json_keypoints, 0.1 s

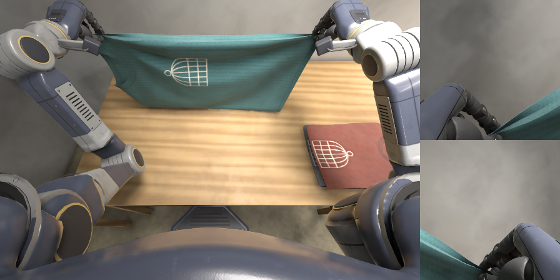R 582 -306 1162, 65 0 -76, 76 0 65, 0, tips 15 36 125, 21 52 126, 2 50 126, -12 47 122, -27 49 109. L 582 312 1163, 64 0 -76, -76 0 -64, 1, tips 16 -35 125, 21 -51 126, 9 -51 127, -12 -47 122, -28 -49 109. Base. Head 0 62. Camera 98 -1 1433, 47 0 -88, 0 -100 0
{"right": {"points": [504.5, -305.9, 1253.9, 574.4, -305.9, 1155.9, 589.7, -306.0, 1168.8], "thumb": [15.5, 35.8, 124.7], "index": [21.0, 51.8, 126.1], "middle": [2.4, 49.7, 126.1], "ring": [-12.4, 46.8, 122.0], "little": [-27.2, 49.1, 109.4]}, "left": {"points": [504.2, 311.0, 1255.0, 573.4, 311.5, 1156.4, 589.7, 311.5, 1170.2], "thumb": [15.8, -34.7, 124.8], "index": [21.0, -50.8, 125.8], "middle": [8.8, -51.3, 126.8], "ring": [-12.3, -47.3, 121.9], "little": [-28.0, -49.1, 109.5]}, "base": [0.0, 0.0, 0.000], "head": [-0.001, 1.080]}

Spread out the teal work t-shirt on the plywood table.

{"right": {"points": [482.8, -306.3, 1234.4, 552.5, -306.4, 1136.1, 567.8, -306.4, 1149.0], "thumb": [19.7, 72.9, 106.4], "index": [18.6, 29.0, 115.2], "middle": [5.2, 38.0, 119.3], "ring": [-12.4, 46.7, 122.0], "little": [-27.1, 49.1, 109.4]}, "left": {"points": [482.5, 310.7, 1234.7, 552.0, 311.1, 1136.4, 567.3, 311.1, 1149.3], "thumb": [20.0, -71.8, 106.8], "index": [18.8, -28.8, 115.5], "middle": [5.4, -38.3, 119.5], "ring": [-12.3, -47.5, 121.9], "little": [-27.9, -49.1, 109.4]}, "base": [-0.1, 0.0, 0.000]}
